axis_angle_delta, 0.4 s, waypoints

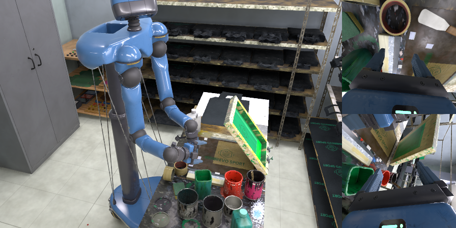R 468 -247 273, 55 74 -39, 10 41 91, 94. L 399 -123 119, 9 -1 -100, 11 99 0, 74. Base. Camera 666 -1416 1255, -25 81 -53, 96 28 -2

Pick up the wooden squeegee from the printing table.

right position: 0.0 0.0 0.0
left position: 0.2 -1.1 0.2; rotation: 0.02 0.01 1.00 5.7
base: 0.0 0.0 0.0
